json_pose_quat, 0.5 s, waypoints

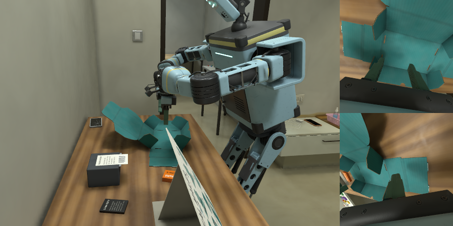R 382 -261 867, 14 48 -86, -24 -83 -50, 0. L 419 8 910, 1 0 -100, -28 -96 0, 59. Base. Camera 718 1097 1333, -26 -91 -33, -96 27 2
{"right": {"position": [0.382, -0.261, 0.867], "rotation": [0.257, -0.956, 0.136, -0.036], "gripper": 0.000}, "left": {"position": [0.419, 0.008, 0.910], "rotation": [0.000, -0.990, 0.139, -0.003], "gripper": 0.059}, "base": [0.000, 0.000, 0.000]}

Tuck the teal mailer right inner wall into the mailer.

{"right": {"position": [0.340, -0.299, 0.863], "rotation": [0.094, -0.985, 0.141, -0.012]}, "left": {"position": [0.454, 0.141, 0.920], "gripper": 0.012}}
